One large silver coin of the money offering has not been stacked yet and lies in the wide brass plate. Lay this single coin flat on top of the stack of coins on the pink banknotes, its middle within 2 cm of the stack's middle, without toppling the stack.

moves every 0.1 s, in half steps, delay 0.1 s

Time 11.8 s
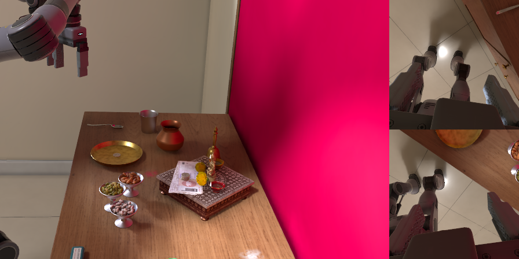C525 R417612573500600501578500438094e416570501 L373632648499600500579501438094e308568676

hold
R500504500 L500504500
R500518500e500518500 L500518500e500518500
R500534500e500534500 L500534500e500536500
R500546500e500546500 L500546500e500546500
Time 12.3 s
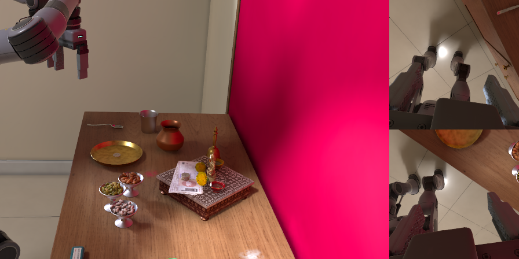C525 R417615573501600501578500438094e416572501 L373635648499600501579501438094e308569677

R500552500e502552499 L500552500e501548502
R500552500e502550499 L500552500e501546502
R500544500e502544499 L500544500e500542500
R500538500e500540500 L500538500e500540500
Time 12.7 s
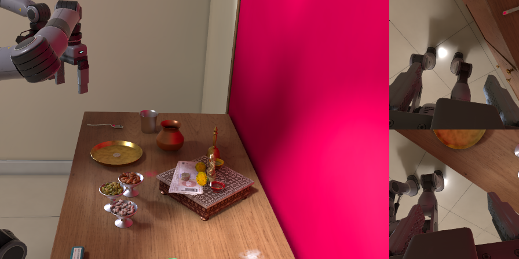C525 R417625573500600501578500438094e416583501 L373644648499600500579501438094e308579677

R500540500e500540500 L500540500e500540500
R500536500e498536501 L500536500e500538500
R500526500e496528500 L500526500e499534498
L500510500
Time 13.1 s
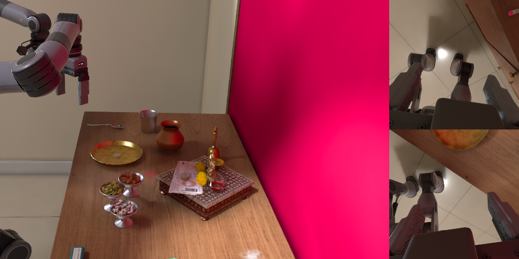C525 R417633573500600501578500438094e416591501 L373653648499600500579501438094e308588677

hold
R500500500
hold
hold
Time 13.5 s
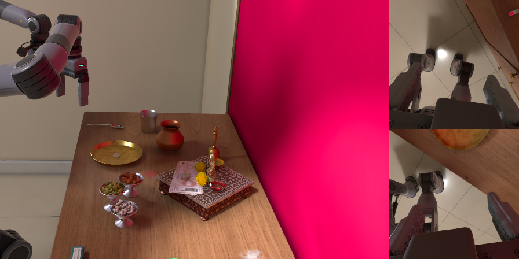C525 R417634573501600501578500438094e415593501 L373654648499600500579501438094e308590677

R509506505500504500493
R518514512500510500487
R532524522500518500500
R546534529500524500480
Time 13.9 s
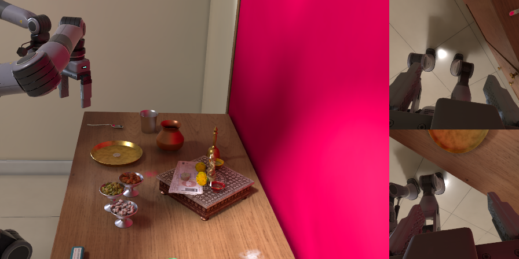C525 R420636574500600500575500434094e416592502 L373654648499600501579501438094e308590677

R554544535500530500500
R555550536500532500473
R553556535500534500500
R553560535502534499484
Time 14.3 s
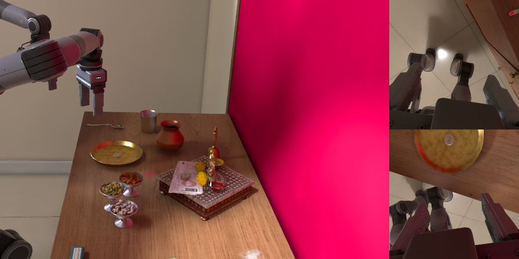C525 R431646582500600500558500419067e418586510 L373654648499600501579501438094e308590677

R549564532502534499500
R546568529501534497493
R540572525499534498500
R535574523500534500494
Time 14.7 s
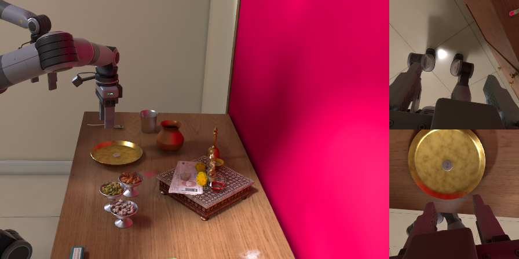C525 R442660589500600500536500407054e423583521 L373654648499600501579501438094e308590677

R529576519502532499500
R523574515502530499500
R514566509502528499500
R507554506500522500500
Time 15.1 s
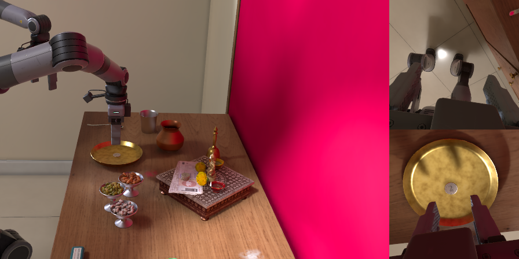C525 R447677592500600500514500401048e427586532 L373654648499600501579501438094e308590677

R503538501500516500500
R500524500502510499500
R500512500
hold
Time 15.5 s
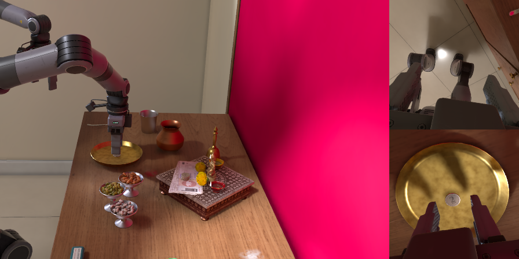C525 R448684593500600500503500400048e429588536 L373654648499600501579501438094e308590677

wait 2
R500502500500500500486
R500506500498500501500
R501510502
R499512503
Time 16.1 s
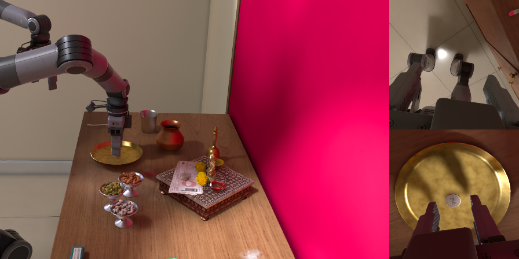C525 R448685593500600500503500400048e429589537 L373654648499600500579501438094e308590677

R498512501
R498510501
R500510500
R500510500
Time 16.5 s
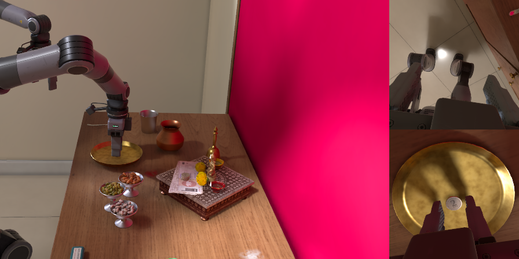C525 R448687593500600500503500400034e430590538 L373654648499600500579501438094e308590677

R500510500
R500508500
R500506500
R500500500
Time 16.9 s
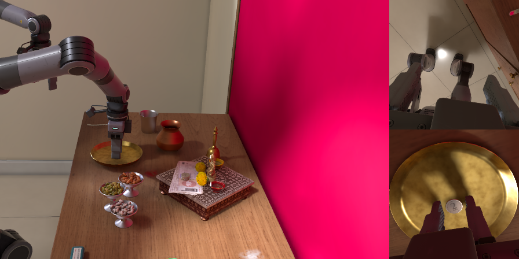C525 R448689593500600500503500400034e430590539 L373654648499600500579501438094e308590677

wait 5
R500502500500500500487
hold
hold
hold
hold
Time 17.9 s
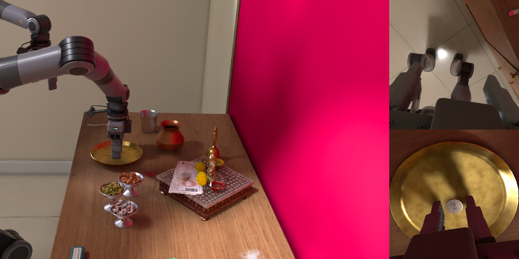C525 R448689593500600500503500400029e430590539 L373654648499600501579501438094e308590677

hold
hold
R500502500500500500496
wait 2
R502488499
R505470496
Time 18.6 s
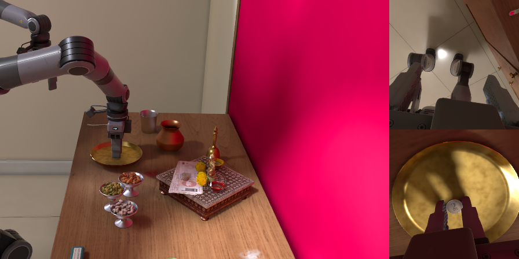C525 R448689593500600500503500400024e430590539 L373654648499600500579501438094e308590677

R516444485499500498500
R528428474
R542424460501500497500
R555430448
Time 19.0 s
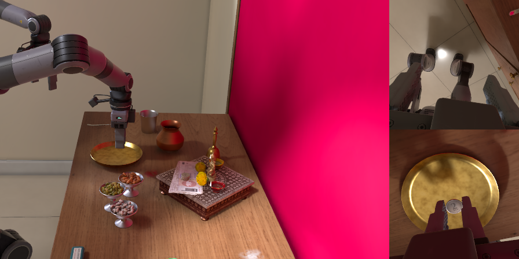C525 R452676589501600500503500400024e428587532 L373654648499600500579501438094e308590677

R565436440499500498500
R569444436499500496500
R572452431
R575460430
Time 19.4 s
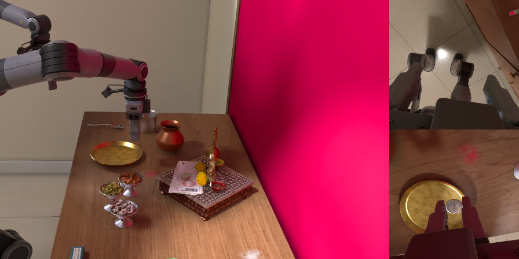C525 R466663576503600501503501400024e425588520 L373654648499600500579501438094e308590677

R577466429499500496500
R578470426
R578476426499500496500
R580482425
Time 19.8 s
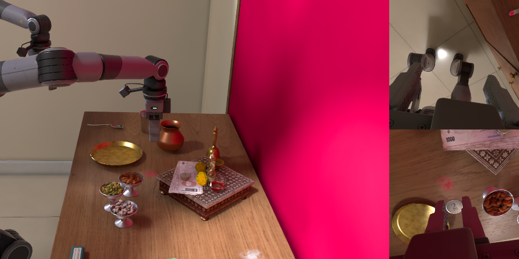C525 R482656560504600501503500400024e424591516 L373654648499600500579501438094e308590677

R580490424499500496500
R575494430
R566502439499500496500
R553510454
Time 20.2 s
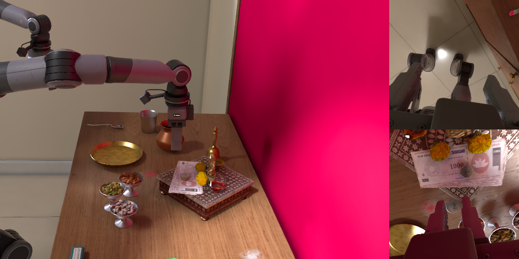C525 R499654544506600500503500400024e427593520 L373654648499600501579501438094e308590677

R535518469
R519518484
R508512493
hold
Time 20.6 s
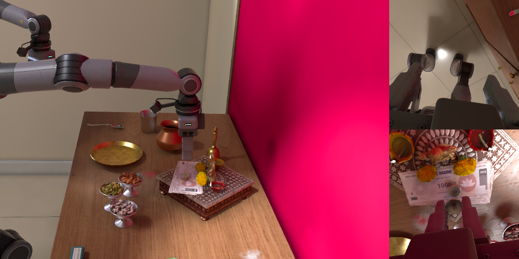C525 R505657539506600500503500400024e430598527 L373654648499600501579501438094e308590677

hold
hold
R498510501
R498520501501502502500
R498530501500500504500
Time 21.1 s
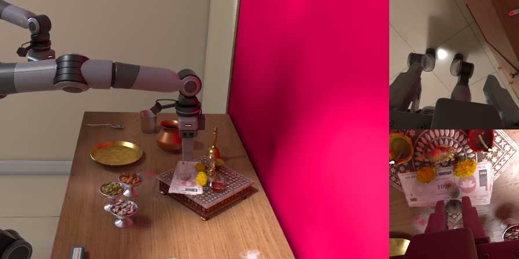C525 R505658539507600500503500400024e430598527 L373654648499600500579501438094e308590677

R499534503500500504500
R498534501
R498530501501500502500
R498526501500500504500
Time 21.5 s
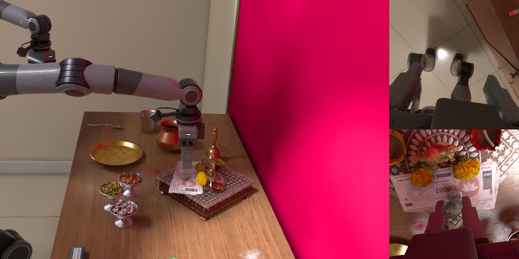C525 R505665539504600500503500400024e431601529 L373654648499600500579501438094e308590677

R498522501
R500518500
R500512500
R500508500
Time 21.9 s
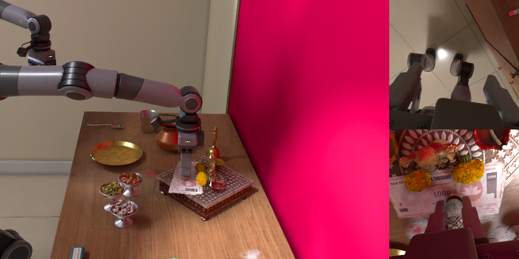C525 R504670539502600499503499400024e432604531 L373654648499600500579501438094e308590677

R500506500
hold
hold
hold
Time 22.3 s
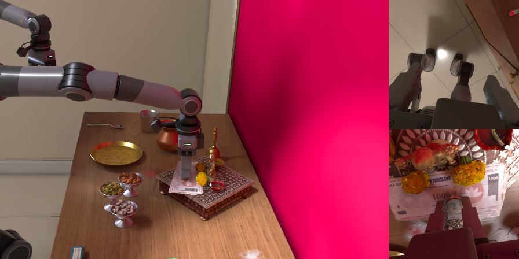C525 R504671539502600499503499400024e432605531 L373654648499600500579501438094e308590677

R500500500500500500510
R500500500500500500508
hold
hold
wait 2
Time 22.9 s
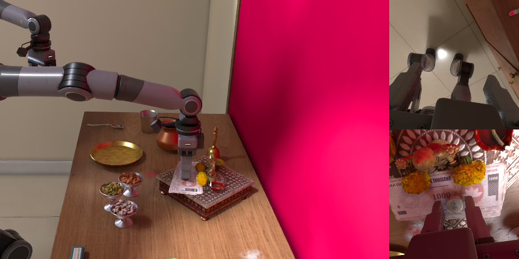C525 R504671539502600499503499400032e432605531 L373654648499600500579501438094e308590677

R500494500
R500486500
R498470501500500500521
R498452501
R494434500500500500540
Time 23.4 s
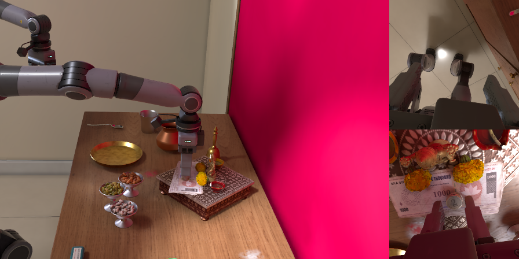C525 R504669539502600500503499400032e432603530 L373654648499600500579501438094e308590677

R487420501500500500540
R483420500501500502540
R478430500501500502526
R478448500
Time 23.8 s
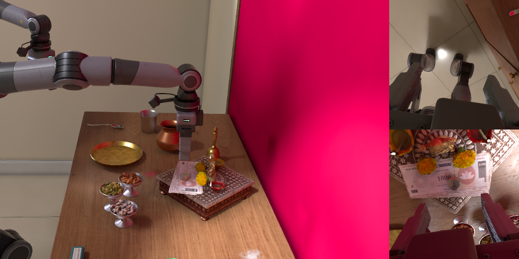C525 R502652539502600500503500400077e430596527 L373654648499600500579501438094e308590677

R482468498
R489484500
hold
R498500501
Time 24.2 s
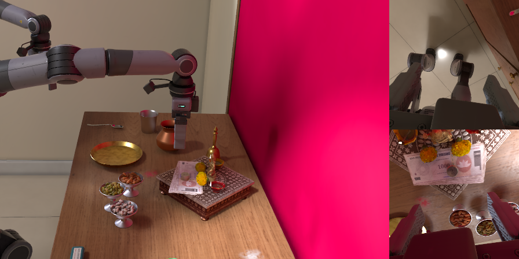C525 R498644539502600500503500400094e427591523 L373654648499600500579501438094e308590677

hold
hold
hold
hold
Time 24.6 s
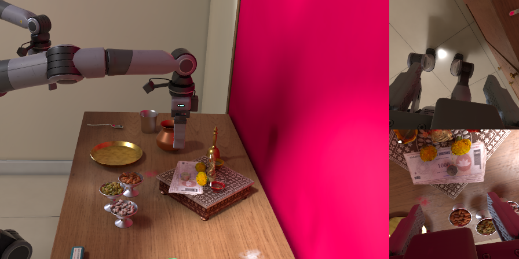C525 R498644539502600500503500400094e427591523 L373654648499600500579501438094e308590677

hold
hold
hold
hold
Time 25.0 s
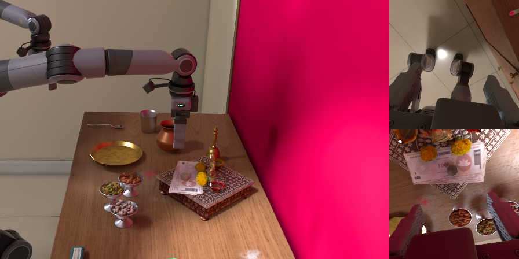C525 R498644539502600500503500400094e427591523 L373654648499600500579501438094e308590677

done
